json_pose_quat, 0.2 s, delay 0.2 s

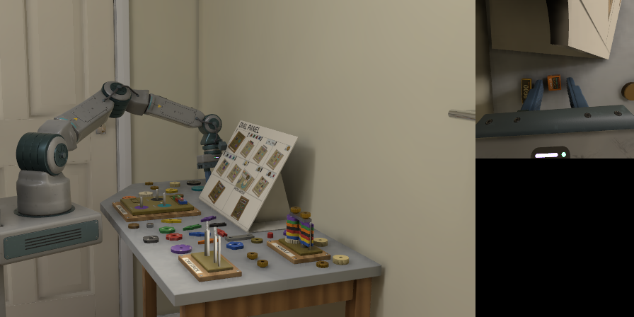R 700 3 22, -3 -21 -98, -98 18 0, 39. Base. Camera -708 -1624 513, 67 72 -18, 74 -68 1
{"arm": {"position": [0.700, 0.003, 0.022], "rotation": [0.079, 0.638, -0.763, 0.069], "gripper": 0.039}, "base": [0.000, 0.000, 0.000]}

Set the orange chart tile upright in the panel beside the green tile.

{"arm": {"position": [0.700, 0.004, 0.019]}}
